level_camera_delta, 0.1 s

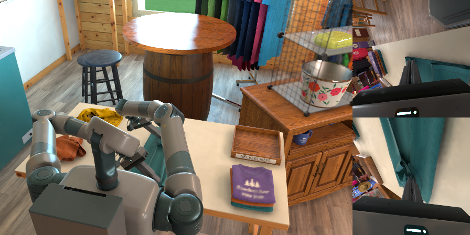R -59 1011 1359, 67 73 14, -71 57 41, 1. L -64 1021 1043, 68 71 -16, -69 70 17, 3. Base. Camera 1045, 1 55 83, 100 -2 0

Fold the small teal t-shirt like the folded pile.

R499500501500500500499 L500500500500500500502 B500500500
